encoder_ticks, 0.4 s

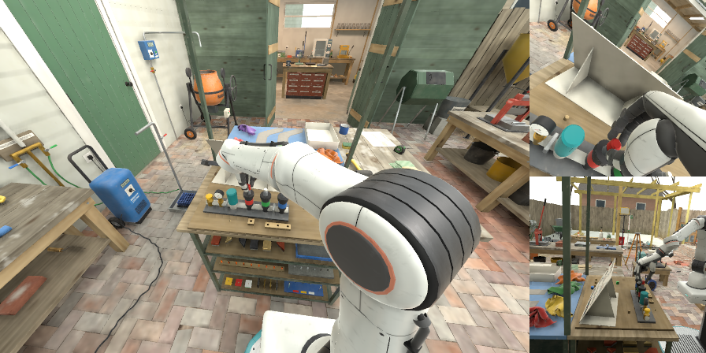R joints -38 9 105 -54 51 57, 588 307 179, 4 0 -100, 99 -12 4, 14, tips 21 50 176, 34 85 178, 8 85 177, -14 61 79, -31 60 72. Torso joints 454. Base. Head 6 40. Camera 26 167 711, 76 9 -64, 11 -99 0
1613,2155,3240,1436,2623,2691,14,21,50,176,34,85,178,8,85,177,-14,61,79,-31,60,72,454,0,0,2048,2121,2499

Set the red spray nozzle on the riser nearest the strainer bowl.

1613,2156,3239,1437,2624,2690,26,21,42,176,33,92,178,8,93,177,-14,60,81,-31,59,74,454,0,0,2048,2121,2499
